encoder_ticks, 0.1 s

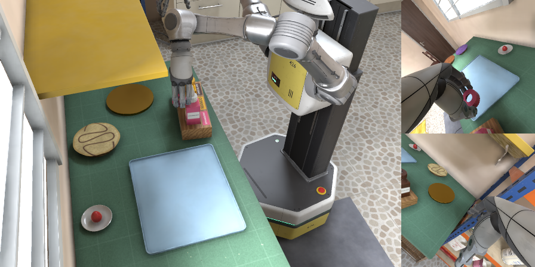R joints 82 119 -48 112 -70 81 -158, 406 -419 1064, 0 0 -100, 100 0 0, 104, tips 9 -10 133, 25 112 135, 7 113 135, -11 113 131. L joints 136 38 -107 94 113 -101 137, 615 77 1039, 1 0 -100, -35 -94 -1, 39, tips 14 -22 134, 25 -76 135, 6 -78 136, -11 -71 131. Torso joints 482. Base. Camera 960 938 1815, -31 -63 -71, -90 44 0
2987,3403,1504,3322,1253,2972,248,104,9,-10,133,25,112,135,7,113,135,-11,113,131,3595,2477,834,3116,3337,899,3604,39,14,-22,134,25,-76,135,6,-78,136,-11,-71,131,482,0,0,2048

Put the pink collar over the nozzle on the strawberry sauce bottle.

2987,3402,1505,3321,1253,2973,249,104,9,-10,133,25,112,135,7,113,135,-11,113,131,3666,2443,814,3106,3429,892,3622,23,14,-26,133,24,-73,135,6,-76,135,-11,-72,131,481,0,0,2048
